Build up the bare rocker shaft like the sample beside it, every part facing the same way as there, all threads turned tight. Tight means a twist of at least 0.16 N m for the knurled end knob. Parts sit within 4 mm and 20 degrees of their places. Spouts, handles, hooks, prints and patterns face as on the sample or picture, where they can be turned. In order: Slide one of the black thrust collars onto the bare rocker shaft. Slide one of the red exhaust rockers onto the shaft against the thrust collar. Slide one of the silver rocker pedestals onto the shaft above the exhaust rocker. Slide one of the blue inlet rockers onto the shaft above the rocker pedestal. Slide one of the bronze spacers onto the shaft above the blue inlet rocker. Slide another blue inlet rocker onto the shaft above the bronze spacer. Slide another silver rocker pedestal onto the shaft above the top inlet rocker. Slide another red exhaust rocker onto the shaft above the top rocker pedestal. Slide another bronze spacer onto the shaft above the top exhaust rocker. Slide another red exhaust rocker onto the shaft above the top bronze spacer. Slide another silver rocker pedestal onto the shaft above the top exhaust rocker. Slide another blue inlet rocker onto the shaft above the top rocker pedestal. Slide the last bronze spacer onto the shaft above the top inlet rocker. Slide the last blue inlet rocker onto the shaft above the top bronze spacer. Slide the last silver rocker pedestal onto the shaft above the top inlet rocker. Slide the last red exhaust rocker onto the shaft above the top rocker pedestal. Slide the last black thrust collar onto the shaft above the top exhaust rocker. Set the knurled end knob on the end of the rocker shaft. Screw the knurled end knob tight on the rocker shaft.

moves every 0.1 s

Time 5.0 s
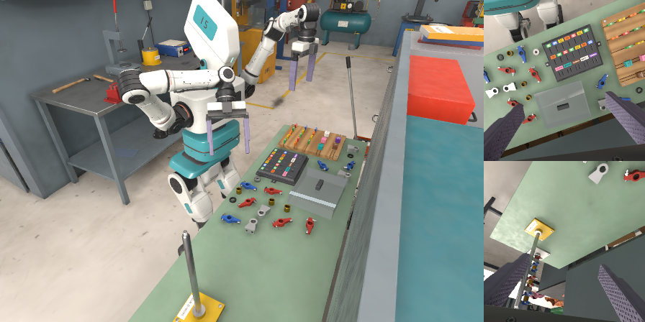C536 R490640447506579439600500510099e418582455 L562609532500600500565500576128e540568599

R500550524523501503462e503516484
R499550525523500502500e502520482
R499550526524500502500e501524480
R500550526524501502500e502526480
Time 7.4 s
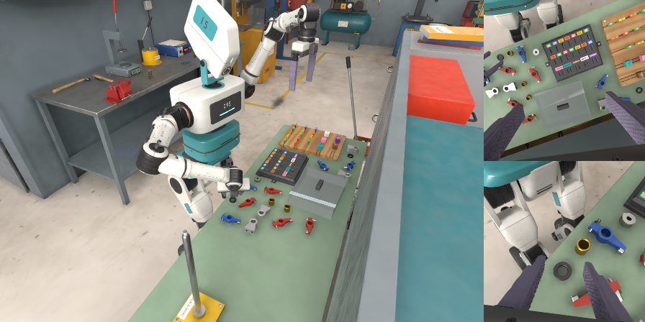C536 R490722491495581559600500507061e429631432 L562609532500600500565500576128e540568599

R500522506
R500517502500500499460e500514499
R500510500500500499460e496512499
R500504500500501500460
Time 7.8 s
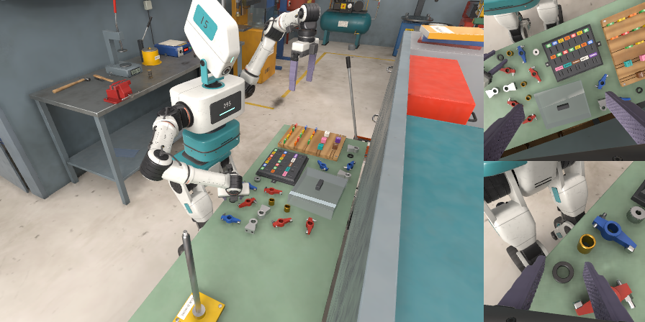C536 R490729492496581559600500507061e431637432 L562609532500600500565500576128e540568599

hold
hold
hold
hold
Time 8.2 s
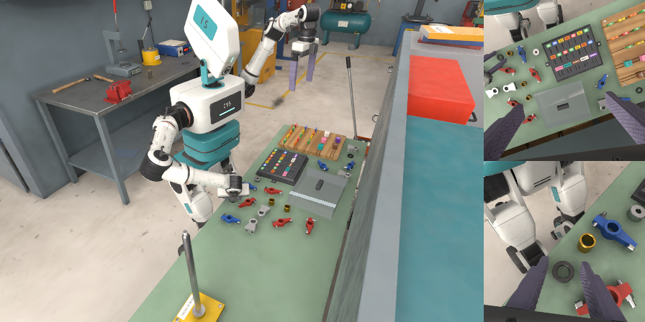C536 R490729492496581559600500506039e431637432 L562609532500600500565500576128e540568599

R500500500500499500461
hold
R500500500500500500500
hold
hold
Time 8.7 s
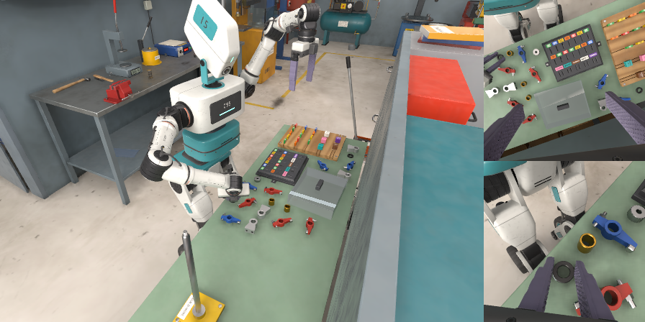C536 R490729492496581559600500507033e431637432 L562609532500600500565500576128e540568599

R500490499
R499478498500502500500
R499467491500506500500
R498460482500511500500
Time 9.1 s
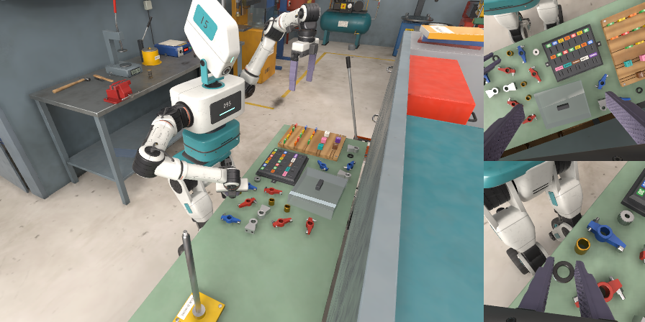C536 R489719489500581558600500500033e426633432 L562609532500600500565500576128e540568599

R498459472501518500500
R497462465501524500500e448491509
R496464460501526501500
R496464459500526501500
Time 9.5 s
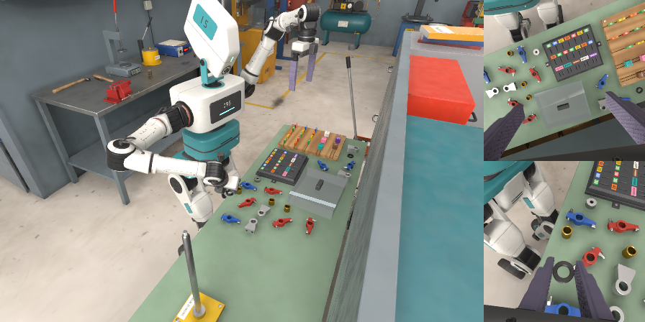C536 R488702473521581555594500465033e403630436 L562609532500600500565500576128e540568599

R496465458500526500500
R496465457500527500500
R496465457500527500500
R496465457500526501500
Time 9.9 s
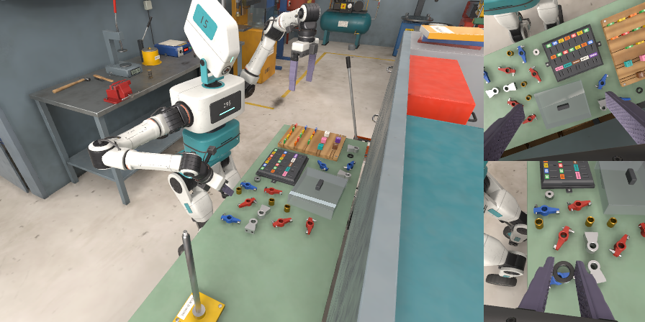C536 R486686455541581543572500431033e386633443 L562609532500600500565500576128e540568599

R495465456500526501500
R495464456500527500500
R495465456500527500500
R494465455500527500500
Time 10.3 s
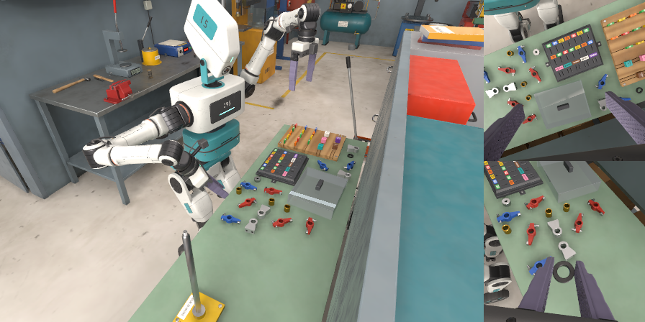C536 R483671435554581523539501408033e380636447 L562609532500600500565500576128e540568599

R494465455500527500500
R493464455499527500500
R493464455499526501500
R493465455500526501500
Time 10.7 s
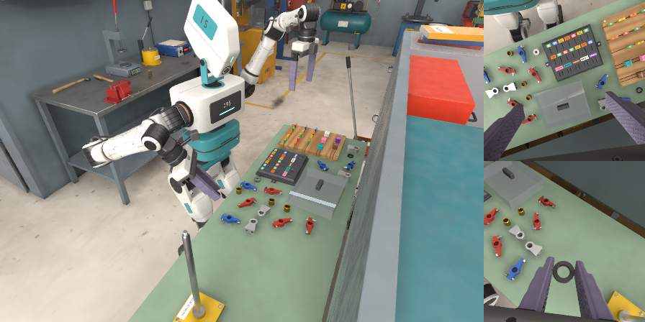C536 R480655416558581500500500400033e380635447 L562609532500600500565500576128e540568599

R492465455500527500500
R491464455499528500500
R491464455499527500500
R491465455499527500500e514477495
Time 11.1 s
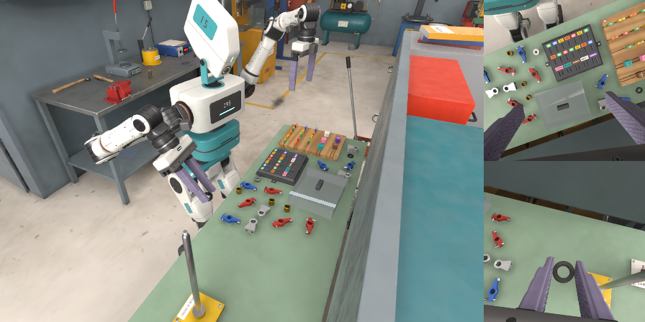C536 R475639396554581477460501408033e386629444 L562609532500600500565500576128e540568599

R490466455499527500500e517474495
R489467453499527500500e520474495
R489476450500525500500
R488484447499523500500
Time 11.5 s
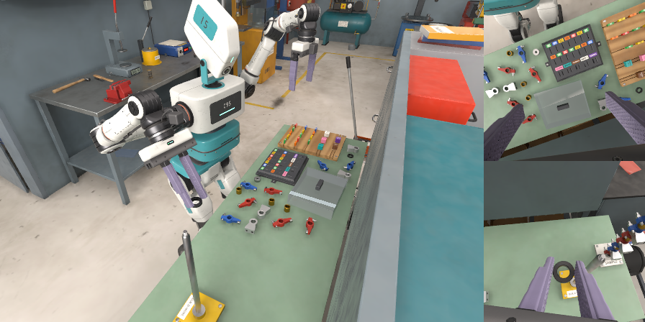C536 R470627375541581459428501430033e394617442 L562609532500600500565500576128e540568599

R488495450499519501500
R490502456499514501500
R493508469499509500500
R496511482499505500500
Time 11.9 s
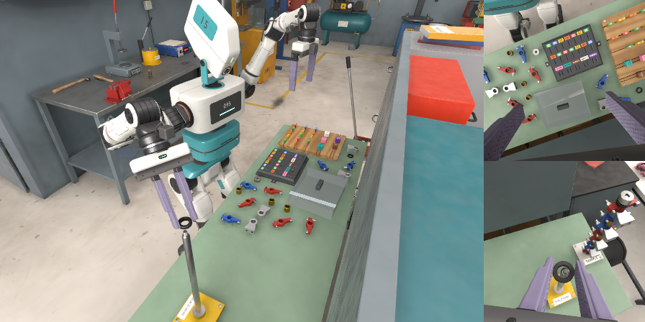C536 R466628359533581452416501445033e402613440 L562609532500600500565500576128e540568599

R498508492
hold
hold
hold
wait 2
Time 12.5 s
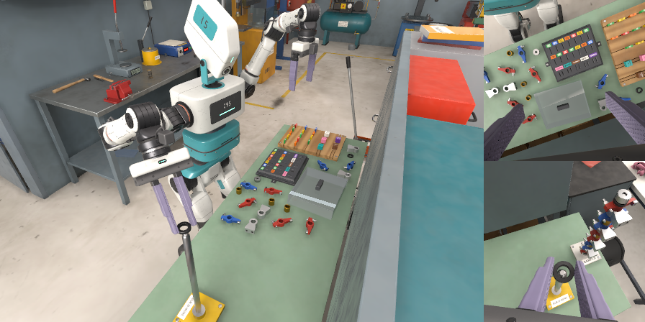C536 R466629358532581451416500446033e402614440 L562609532500600500565500576128e540568599

R500506500
R501513500
R500514500
R500512500
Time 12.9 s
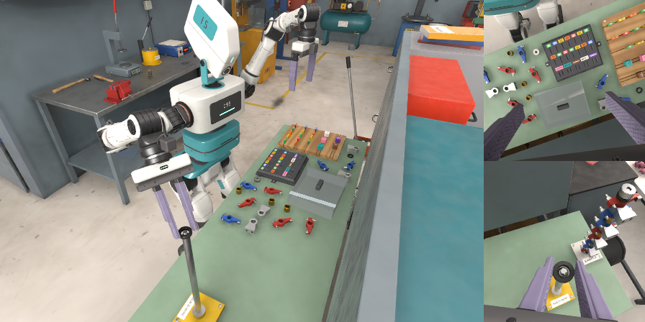C536 R466634358532581451416500446033e401616439 L562609532500600500565500576128e540568599

R500512500
R500514500
R500522500
R500531500
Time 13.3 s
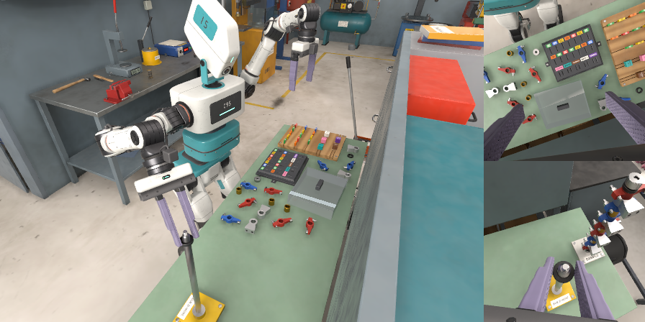C536 R466642358532581451416500446033e398619439 L562609532500600500565500576128e540568599

R499541500
R500547500
R500550500e485515505
R500551500
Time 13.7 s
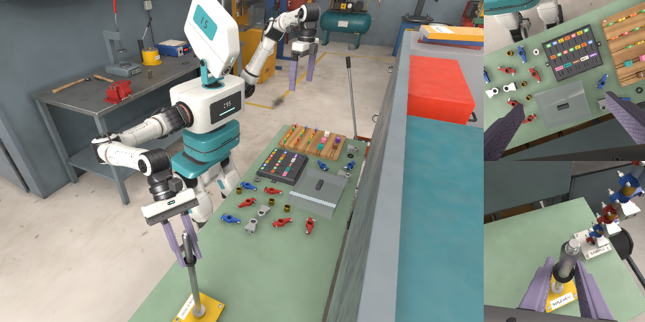C536 R466663358532581451416500446033e392627441 L562609532500600500565500576128e540568599

R500550500
R499551500
R499550500
R500550500
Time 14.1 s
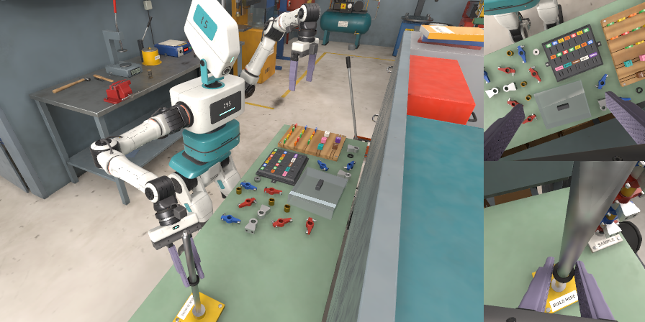C536 R466685358532581451416500446033e389632442 L562609532500600500565500576128e540568599

R500550500
R500550500
R499550500
R499548500
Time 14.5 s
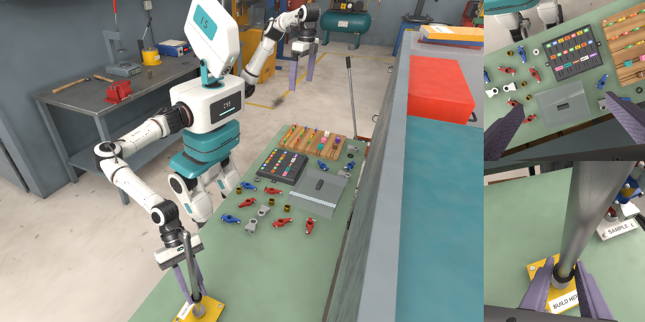C536 R466707358532581451416500446033e390635441 L562609532500600500565500576128e540568599

R500543500
R500535500
R500524500
R499515501500500500525
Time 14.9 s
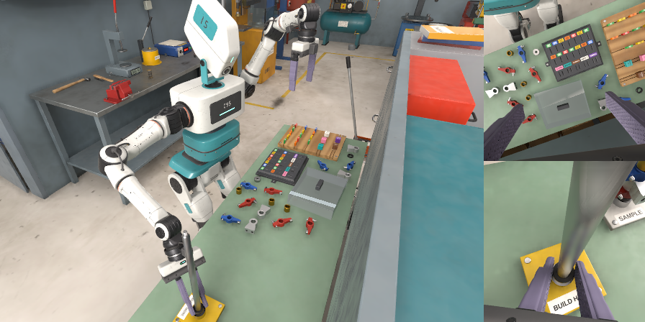C536 R466721358532581451416500446033e394637439 L562609532500600500565500576128e540568599

R499507500
R500502500
hold
hold
R500500500
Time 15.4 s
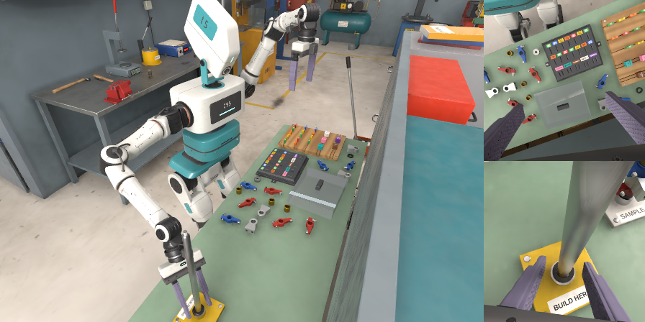C536 R466722358532581451416500446058e394638439 L562609532500600500565500576128e540568599

hold
hold
R495493506
R491486515
R489479525499499500500
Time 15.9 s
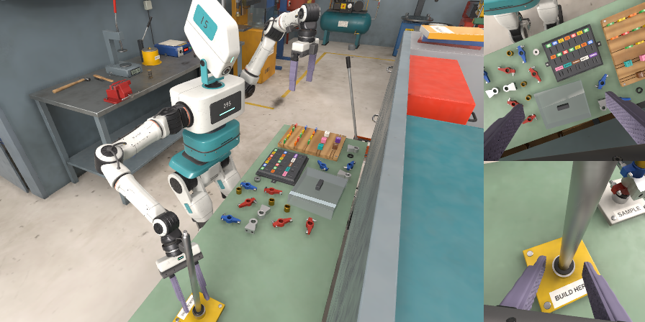C536 R463718362532581451416500445058e390638441 L562609532500600500565500576128e540568599

R491478534500497501500
R502483542500494500500
R514491548500491500500
R522498550501489500500
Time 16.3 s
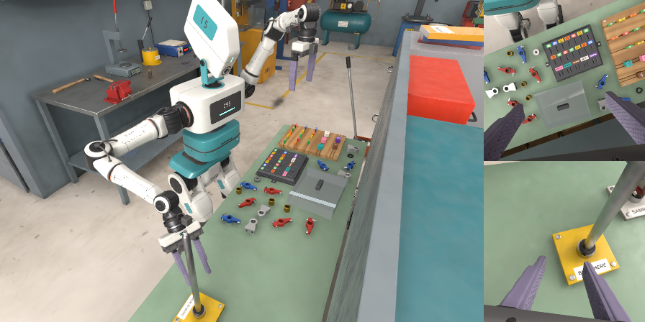C536 R466711381537581454422500437058e378639449 L562609532500600500565500576128e540568599

R527501550501488500500
R528502550500487500500
R528502551501487500500
R528502550501488500500
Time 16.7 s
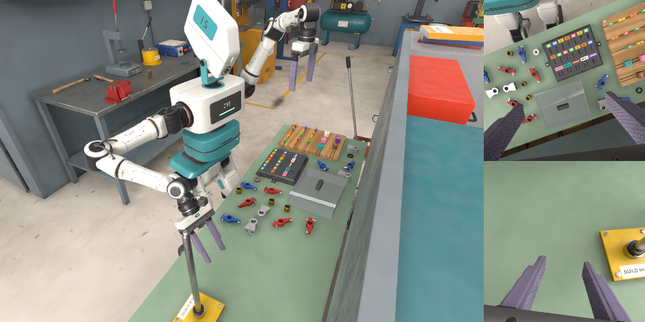C536 R478712403545581462435500424058e378639449 L562609532500600500565500576128e540568599

R528502550501488500500
R528502550500487500500
R528502551500487500500
R528502551501488500500e520496487 Le499500500
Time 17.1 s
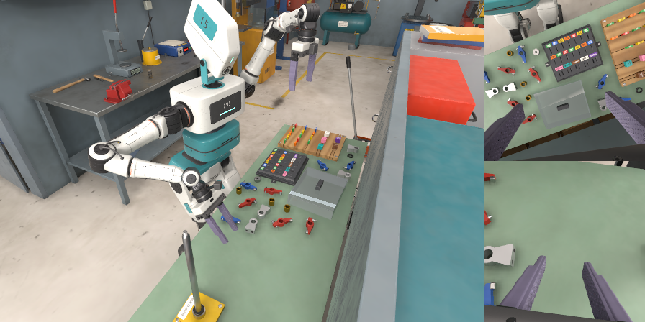C536 R491713425551581470450500413058e383639445 L562609532500600500565500576128e540568599

R527502550501488500500e525494485
R527500549500488500500e529492485
R527502551500488500500
R527502551500487500500
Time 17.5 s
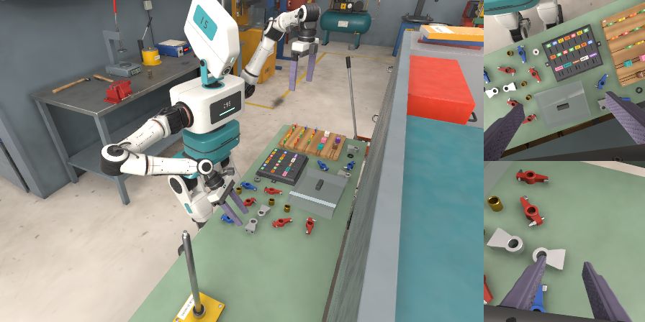C536 R503713447555581480467499406058e396636438 L562609532500600500565500576128e540568599

R527502551501487500500
R527501551501488500500
R527501551501488499500e549498490
R527501550500488500500e553499493
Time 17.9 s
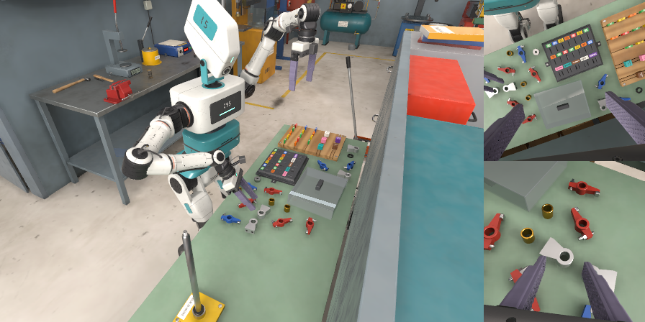C536 R515714469558581491484500401058e416636432 L562609532500600500565500576128e540568599

R527501550500487500500e555501498
R526501551501487500500e554500502
R526501550501488499500e554502507
R524501547500489499500e549505509
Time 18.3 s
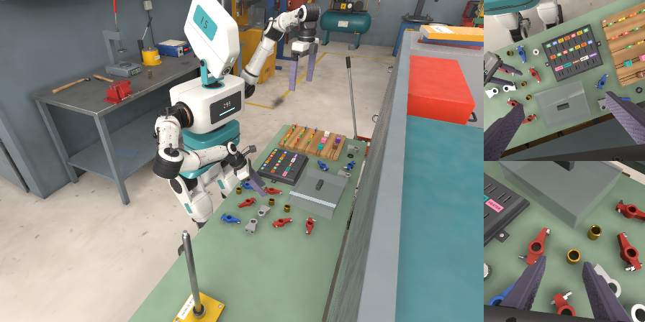C536 R527715491559581502503500400058e440636433 L562609532500600500565500576128e540568599

R521501541500490500500e542505510
R515500530500492500500e529501509
R510500519500495500500e519501507
R505501509e508501502
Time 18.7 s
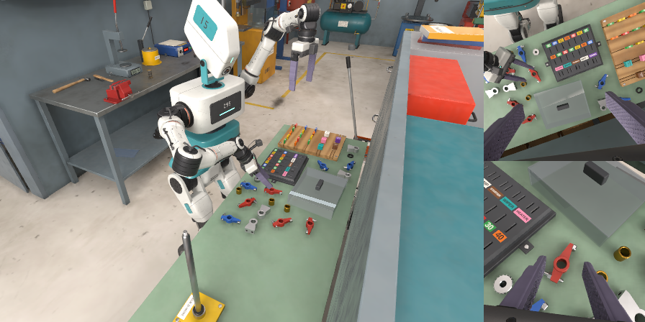C536 R533715502558581507513499401058e455637437 L562609532500600500565500576128e540568599

R502500503e502500500
Re498499499
hold
R500501500
R505508501
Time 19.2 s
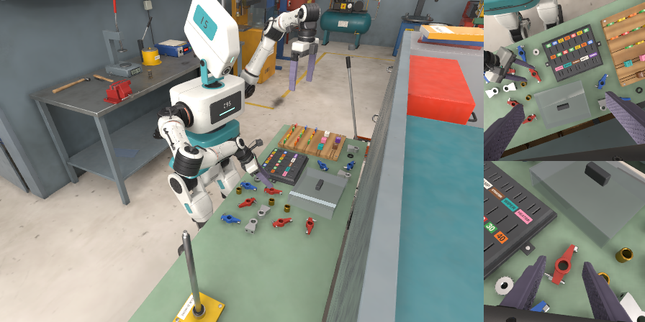C536 R533715502558581507513500401058e456637437 L562609532500600500565500576128e540568599

R510517501
R511523501
R509525502e509516505
R506522501e506514504
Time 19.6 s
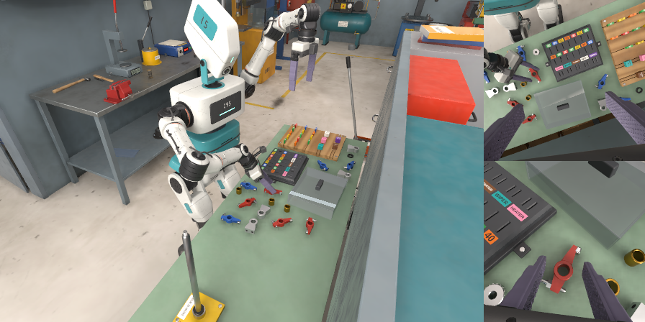C536 R538725503558581507513500401058e460644439 L562609532500600500565500576128e540568599

R502517501500501499460e502513502
R500510500500501499460
R500504500500500500460
hold
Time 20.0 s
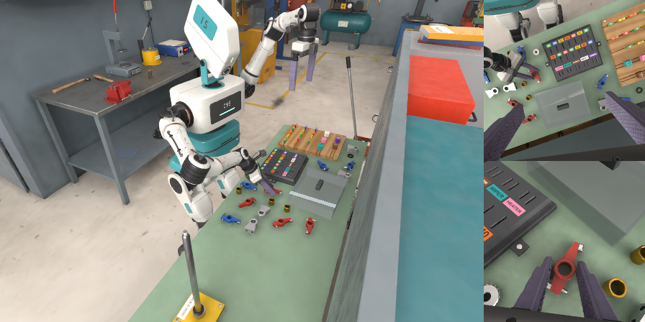C536 R538729503558581507512500401031e460647440 L562609532500600500565500576128e540568599

R500500500500500500461
hold
hold
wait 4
R500490499
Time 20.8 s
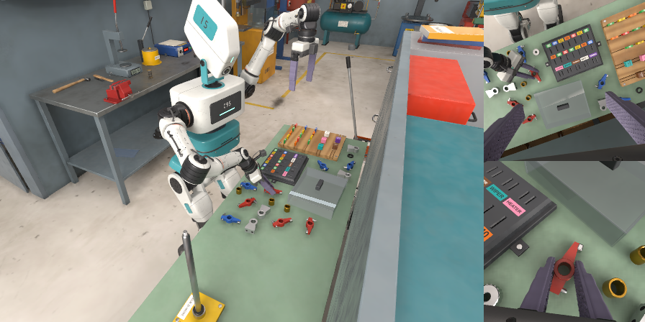C536 R538729503558581507512500401031e460647440 L562609532500600500565500576128e540568599

R499479497500501500500
R496467490500504500500e491475493
R492461481500507500500e484472491
R487461470500511500500e474474490
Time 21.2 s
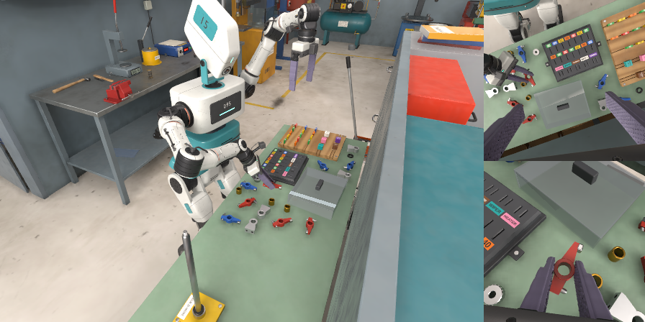C536 R535714497559581502504500400031e456638437 L562609532500600500565500576128e540568599

R483465462500515500500e467478489
R482468458500517500500e464481490
R481469457500517500500e462481492
R481469456500517500500e462481495
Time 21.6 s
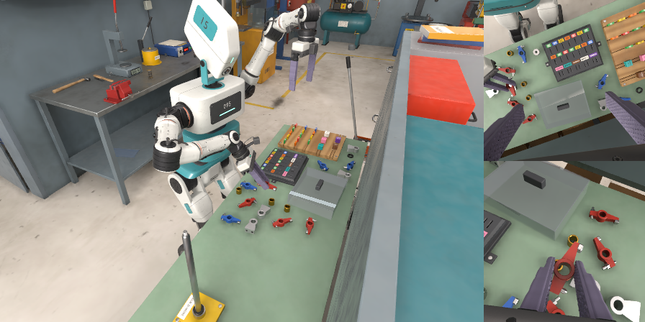C536 R527700479558581488480500402031e440629433 L562609532500600500565500576128e540568598

R481470456500517500500e462483497
R481470457499517500500
R481469457499517500500
R480469457500517500500
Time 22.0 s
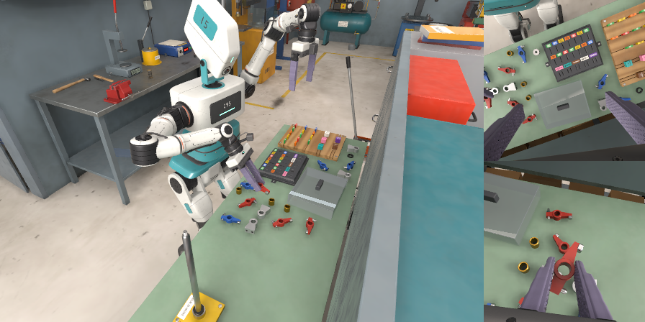C536 R518687460553581474456500410031e424624433 L562609532500600500565500576128e540568599

R480469456500517500500
R480469456499517500500e474492505
R480469457499517500500e477493505
R479469457500517501500e480494505
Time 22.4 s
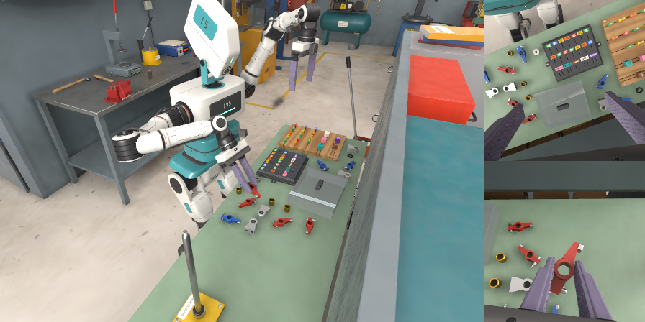C536 R509674442545581462435500424031e412621435 L562609532500600500565500576128e540568599

R479469457500516501500e484495505
R480469458499516500500e487497504
R480469458499517500500e490496503
R479468458499517500500e494495503
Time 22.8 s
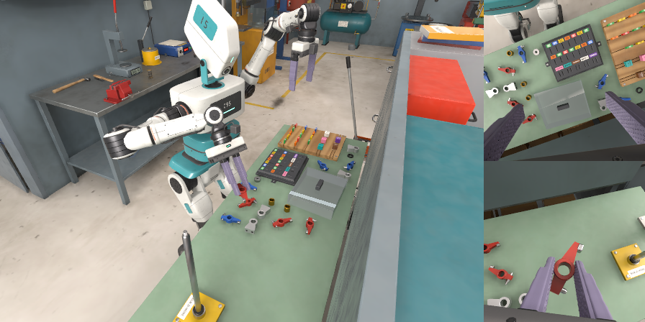C536 R499660423534581452418500443031e405619437 L562609532500600500565500576128e540568599

R479469458499517500500e496493503
R479469458499517500500
R479469459499517500500
R479469459499517500500
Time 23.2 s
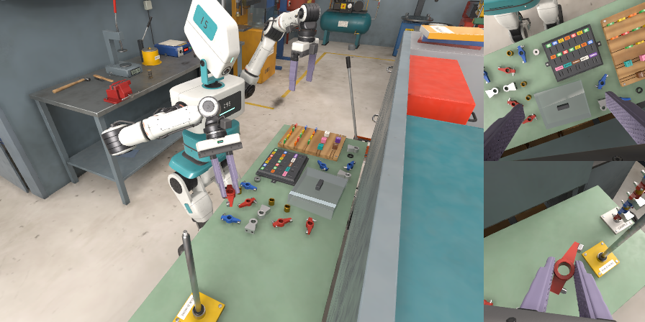C536 R490647405520581445406500465031e405617438 L562609532500600500565500576128e540568599

R478469459499517500500
R478468459499516500500
R479469459499516500500
R479471459499517500500e513485502
